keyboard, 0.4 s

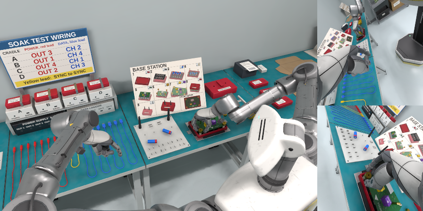R 209 945 922, 1 100 0, -89 1 46, 26, tips 15 30 135, 26 72 135, 6 71 135, -11 44 71. L -224 767 598, -12 99 -8, -80 -14 -59, 0, tips 27 -85 102, 31 -119 131, 6 -44 70, -11 -41 63. Base. Camera 998, -1 65 76, 100 1 0

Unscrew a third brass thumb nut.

R> r1 w1 e46
